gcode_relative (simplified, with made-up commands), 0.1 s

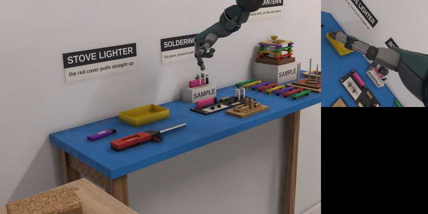R 549 290 136, 9 4 -100, 86 49 9, 16, tips 119 11 57, 21 52 124, 5 33 71. Base. Camera -535 919 391, 88 -39 -29, -41 -91 -4

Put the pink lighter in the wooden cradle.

G91 G1 X-6.3 Y-21.6 Z-11.4 A0.8 B-1.3 C-1.7 S11.3
M100 (thumb) 0.6 1.6 -2.4
M100 (middle) 0.0 1.4 -0.9
